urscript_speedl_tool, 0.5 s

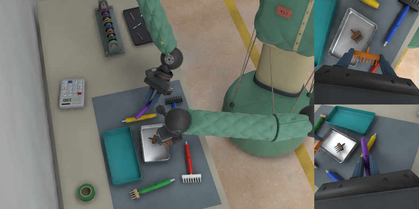R -66 1503 1021, -44 72 -53, -77 0 64, 17. L 16 1493 857, -11 97 23, 91 0 40, 71. Camera 1555, -2 83 56, 100 2 0

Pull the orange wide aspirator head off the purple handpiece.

speedl(in_tool([0.027, 0.083, 0.028, -0.50, 0.00, 0.52]), a=5) # right
rq_move(255) # right
speedl(in_tool([0.001, -0.015, -0.001, 0.10, 0.00, -0.38]), a=5) # left
rq_move(113) # left
